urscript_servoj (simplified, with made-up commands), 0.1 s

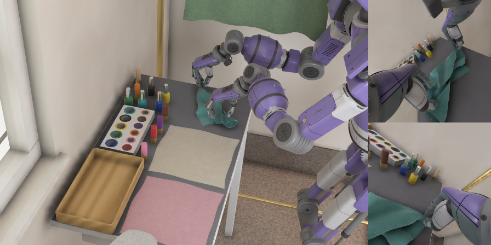R joints 29 17 4 92 12 -68 7, 518 -311 32, 1 0 -100, 99 -16 1, 0, tips 16 34 124, 20 49 125, 4 47 125, -13 47 121. L joints 52 1 -69 88 1 -81 62, 433 -128 41, 0 -1 -100, -99 16 0, 32, tips 15 -24 124, 21 -70 125, 4 -71 125, -12 -71 122. Torso joints 495. Base. Camera 477 1466 1281, 4 -78 -63, -100 -9 4
right: servoj([0.5009, 0.2943, 0.0655, 1.6106, 0.2117, -1.1803, 0.1140])
right: rq_move(255)
right: set_thumb([0.016, 0.034, 0.124])
right: set_index([0.020, 0.049, 0.125])
right: set_middle([0.004, 0.047, 0.125])
right: set_ring([-0.013, 0.047, 0.121])
left: servoj([0.9030, 0.0240, -1.2091, 1.5409, 0.0139, -1.4084, 1.0777])
left: rq_move(170)
left: set_thumb([0.015, -0.024, 0.124])
left: set_index([0.021, -0.070, 0.125])
left: set_middle([0.004, -0.071, 0.125])
left: set_ring([-0.012, -0.071, 0.122])
set_torso([0.495])
set_base([0.000, 0.000, 0.0000])

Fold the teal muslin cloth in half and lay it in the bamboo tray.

right: servoj([0.5005, 0.2940, 0.0651, 1.6082, 0.2113, -1.1787, 0.1138])
right: set_thumb([0.016, 0.044, 0.121])
right: set_index([0.020, 0.042, 0.122])
right: set_middle([0.005, 0.043, 0.123])
left: servoj([0.9333, 0.0328, -1.1986, 1.5885, 0.0472, -1.4599, 1.0671])
left: set_thumb([0.015, -0.023, 0.125])
left: set_index([0.021, -0.071, 0.125])
left: set_ring([-0.012, -0.071, 0.121])
